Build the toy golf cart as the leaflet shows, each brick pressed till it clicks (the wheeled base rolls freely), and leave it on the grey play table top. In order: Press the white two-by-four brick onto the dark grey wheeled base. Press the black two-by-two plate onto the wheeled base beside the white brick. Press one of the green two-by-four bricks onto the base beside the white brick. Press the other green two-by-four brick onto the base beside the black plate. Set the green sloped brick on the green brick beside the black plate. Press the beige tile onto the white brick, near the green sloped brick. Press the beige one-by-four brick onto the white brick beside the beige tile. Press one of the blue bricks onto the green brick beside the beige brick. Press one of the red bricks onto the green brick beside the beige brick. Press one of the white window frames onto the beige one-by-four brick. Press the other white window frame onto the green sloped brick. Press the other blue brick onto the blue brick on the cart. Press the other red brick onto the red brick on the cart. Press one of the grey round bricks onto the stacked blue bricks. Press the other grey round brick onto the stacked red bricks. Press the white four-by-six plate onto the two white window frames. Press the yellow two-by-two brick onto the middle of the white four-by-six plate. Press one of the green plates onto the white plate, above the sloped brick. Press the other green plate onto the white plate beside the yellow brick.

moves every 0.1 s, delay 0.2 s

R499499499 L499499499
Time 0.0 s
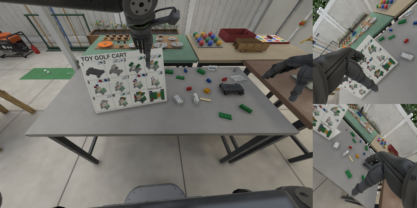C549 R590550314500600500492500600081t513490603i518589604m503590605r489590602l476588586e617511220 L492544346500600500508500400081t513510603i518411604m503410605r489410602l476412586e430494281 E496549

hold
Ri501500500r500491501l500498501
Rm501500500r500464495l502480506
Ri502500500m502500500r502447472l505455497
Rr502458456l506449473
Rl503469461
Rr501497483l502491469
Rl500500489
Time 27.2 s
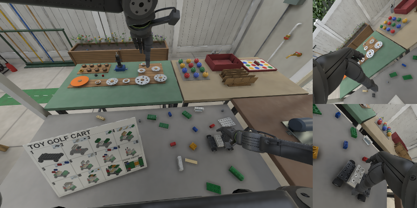C549 R591646317504600498495502600060t513489603i513587605m505536563r491534555l482533550e629554249 L492545346500600500508500400081t513510603i518411604m503410605r489410602l476412586e430494281 E496549

R499468498500480500500t500511497i500489491
R499466498500479501500t500513490i501491488e502482482
R500467499500480501500t500512488i501491490
R499468500501480501500t501510490i501490494
R499471500501481501500t501511495i501490498
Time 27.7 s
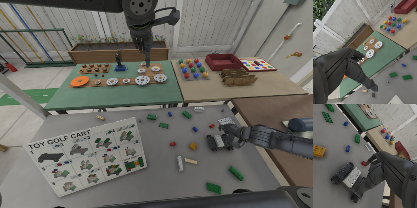C549 R591635316504600499473502596037t513505598i513571595m505536563r491534555l482533550e630547243 L492545346500600500508500400081t513510603i518411604m503410605r489410602l476412586e430494281 E496549

R499472499500482500500t501510498
R499472499500482500500t500505499i500495500
R499471499500481500500i500496500
R498469499500480501500
R498467499500479501500t500501500i500498500
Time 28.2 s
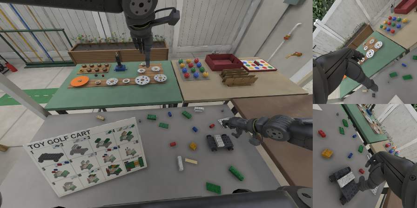C549 R592622316504600501445502583017t514518590i514558592m505536563r491534555l482533550e629540239 L492545346500600500508500400081t513510603i518411604m503410605r489410602l476412586e430494281 E496549

R498466499500478502500t500504500
R498466499500478501500t501504500
R499466500500478501500t501503499i501495498m500500499r500500499
R499467500499478501500t500501500i500499500r501500500
R501471503499478501500t500502500i500497499r500501500
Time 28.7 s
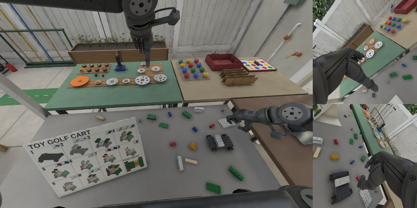C549 R591607317502600502421501562012t514522590i514556592m505536562r491534555l482533550e629539236 L492545346500600500508500400081t513510603i518411604m503410605r489410602l476412586e430494281 E496549

R503475507499478501500t500500501i500502501r500500501
R505484512500478500500i500502500m500500501
R507492516500479500500
R507504516500479500500
R506513514500479501500
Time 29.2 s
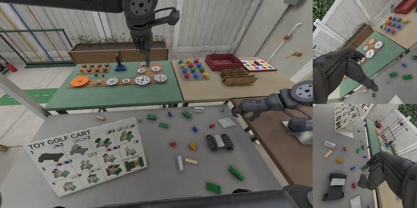C549 R593598321501600501406500533011t514522591i515556591m505536562r492534556l482533550e630544243 L492545346500600500508500400081t513510603i518411604m503410605r489410602l476412586e430494281 E496549

R503522508500478500500
R501528503500479500500
R499531500499479500500
R499532499499479500500
R499533499500478500500
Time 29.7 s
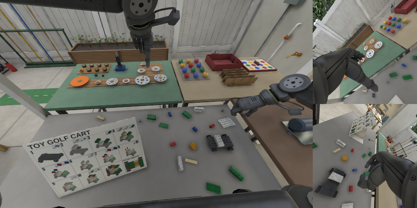C550 R595606324500600501400500504012t514522591i515557591m505536563r492534556l482533550e628552254 L492545345500600500508500400081t513510603i518411604m503410605r489410602l476412586e430494280 E496549

R499533499500478499500e492517524
R499533499500479500500e492510524
R499533499500481499500e491505526
R499536499500486499500e492503521
R499538499500491499500
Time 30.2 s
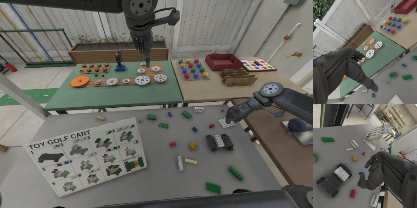C550 R595621324499600500404499472012t514522591i515557591m505536563r492534556l482533550e625559264 L492545345500600500508500400081t513510603i518411604m503410605r489410602l476412586e430494280 E496549

R500536498
R500529498
R499518498
R499508499
hold
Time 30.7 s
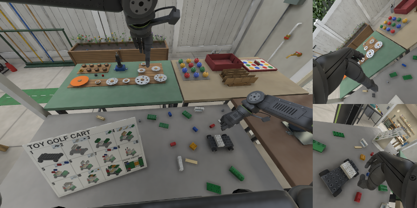C550 R595636324500600500407499462012t514522591i515557591m505536563r492534556l482533550e622562270 L492544345500600500508500400081t513510603i518411604m503410605r489410602l476412586e430494280 E496549

hold
hold
B500502503
B502507510
B504514521
B506521533
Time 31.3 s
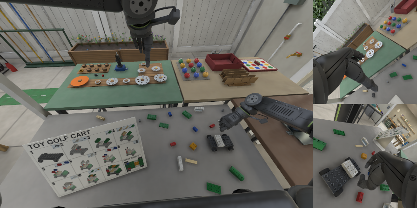C550 R595637324500600500407500462012t514522591i515557591m505536563r492534556l482533550e621562271 L492544345500600500508500400081t513510603i518411604m503410605r489410602l476412586e428494280 E496549

B507529545
B508535555
B509541563
B510545569
B511549575
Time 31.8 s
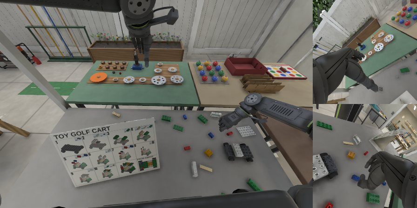C550 R594637324500600500407500462012t514522591i515557591m505536563r492534556l482533550e618562273 L492544345500600500508500400081t513510603i518411604m503410605r489410602l476412586e425494278 E496549

B511551579
B511553581
B511553581
B511552579
B510549576
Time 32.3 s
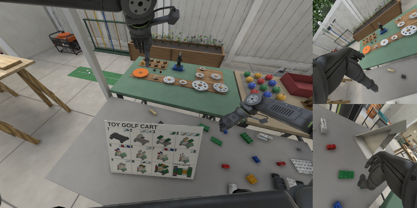C550 R595637324500600500407500462012t514522591i515557591m505536563r492534556l482533550e618562273 L492544345500600500508500400081t513510603i518411604m503410605r489410602l476412586e425494278 E496549

B510546571
B509541564
B509536556
B507530547
B506523536
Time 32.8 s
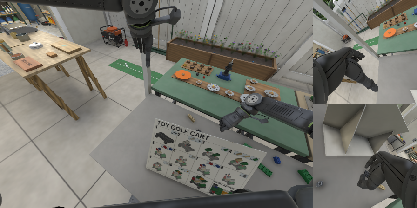C550 R596637324500600500407500462012t514522591i515557591m505536563r492534556l482533550e623562269 L493544345500600500508500400081t513510603i518411604m503410605r489410602l476412586e431494280 E496549

B504516524
B502508512
hold
hold
hold
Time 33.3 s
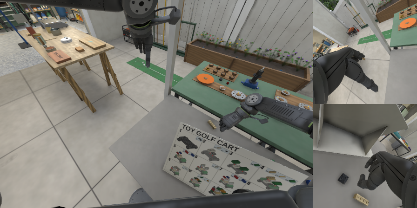C550 R596637324500600500407500462012t514522591i515557591m505536563r492534556l482533550e623562270 L493544345500600500508500400081t513510603i518411604m503410605r489410602l476412586e431494280 E496549

hold
hold
hold
hold
hold
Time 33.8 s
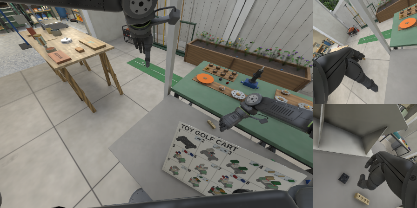C550 R595637324500600500407500462012t514522591i515557591m505536563r492534556l482533550e622562270 L492544345500600500508500400081t513510603i518411604m503410605r489410602l476412586e430494280 E496549

hold
hold
hold
R498499495
R498502491
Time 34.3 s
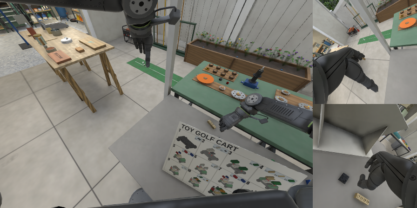C550 R595637324500600500407500462012t514522591i515557591m505536563r492534556l482533550e622562270 L492544345500600500508500400081t513510603i518411604m503410605r489410602l476412586e430494280 E496549

R499517491
R499532494500501500500
R499537497
R499532499
R499519499
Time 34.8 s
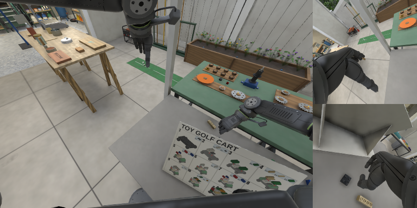C549 R595646322499600500407499463012t514522591i515557591m505536563r492534556l482533550e621565271 L492544345500600500508500400081t513510603i518411604m503410605r489410602l476412586e430494281 E496549

hold
hold
hold
hold
R502511499
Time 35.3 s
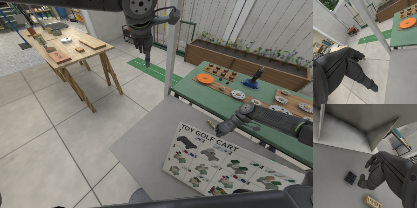C550 R595651322500600500407500463012t514522591i515557591m505536563r492534556l482533550e620567272 L492544345500600500508500400081t513510603i518411604m503410605r489410602l476412586e430494280 E496549

R504521498
R505527497
R504525497501501499500
R503520498
R501516498
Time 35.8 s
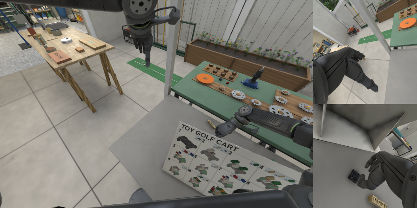C550 R596659322500600500407500463012t514522591i515557591m505536563r492534556l482533550e618572274 L492544345500600500508500400081t513510603i518411604m503410605r489410602l476412586e430494280 E496549

R500513498
R499511499
hold
hold
hold
